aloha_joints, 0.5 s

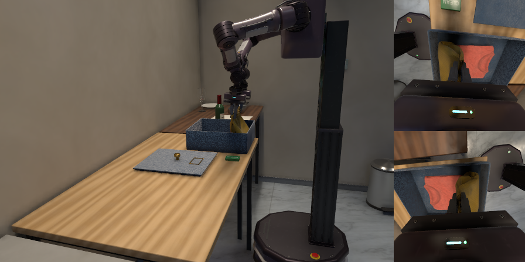R joints 77 26 -114 107 -62 -25 78, 368 -77 967, 10 1 -100, -100 0 -10, 7. L joints 78 25 -115 106 -62 -24 79, 371 74 968, 10 0 -100, 100 1 10, 7. Torso joints 941. Base. Camera 58 1607 1333, 31 -91 -27, -95 -31 -4
[1.367, 0.433, -2.014, 1.850, -1.081, -0.417, 1.381, 0.06, 1.344, 0.458, -1.995, 1.862, -1.089, -0.439, 1.357, 0.07, 0.941, 0.000, 0.000, 0.000]

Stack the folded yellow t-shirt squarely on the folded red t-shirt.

[1.354, 0.394, -2.008, 1.669, -1.055, -0.287, 1.258, 0.04, 1.330, 0.418, -1.979, 1.680, -1.069, -0.310, 1.234, 0.04, 0.941, 0.000, 0.000, 0.000]
